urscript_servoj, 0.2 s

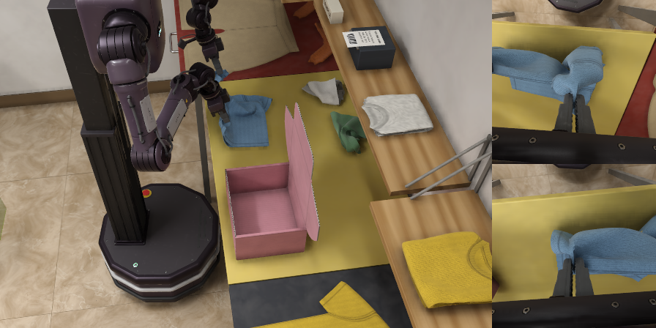R joints 9 26 -75 116 34 -85 35, 313 0 111, 33 5 -94, -14 99 0, 4. L joints 77 73 -119 141 -44 -44 145, 288 187 167, 29 -13 -95, -8 98 -16, 4. Torso joints 871. Base. Camera 387 -1343 1397, 0 66 -75, 100 0 -1
servoj([0.1563, 0.4512, -1.3061, 2.0296, 0.6000, -1.4882, 0.6049]) # right
rq_move(246) # right
servoj([1.3364, 1.2678, -2.0696, 2.4664, -0.7628, -0.7671, 2.5248]) # left
rq_move(245) # left
set_torso([0.871])
set_base([0.000, 0.000, 0.0000])

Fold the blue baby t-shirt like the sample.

servoj([0.0925, 0.4379, -1.2759, 2.0001, 0.5907, -1.4716, 0.5832]) # right
rq_move(241) # right
servoj([1.3073, 1.2324, -2.1234, 2.4408, -0.7093, -0.7886, 2.4976]) # left
rq_move(241) # left
set_base([0.000, 0.000, 0.0001])
